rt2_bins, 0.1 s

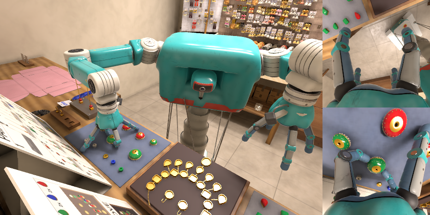R 479 -270 1, 0 1 -100, 64 76 1, 38, tips 0 -27 111, 95 0 110, 0 25 111, -96 0 109. L 486 202 120, -1 0 -100, 0 -100 0, 126, tips 0 73 123, 73 0 123, 0 -73 123, -73 0 123. Base. Camera 893 -3 431, -83 -20 -53, -25 97 3

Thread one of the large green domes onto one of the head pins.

0 128 128 127 128 128 128 194 128 127 128 128 128 128 128 128 128 128 128 128 128 128 128 128 128 128 0 128 128 128 128 128 128 128 128 128 128 128 128 128 128 128
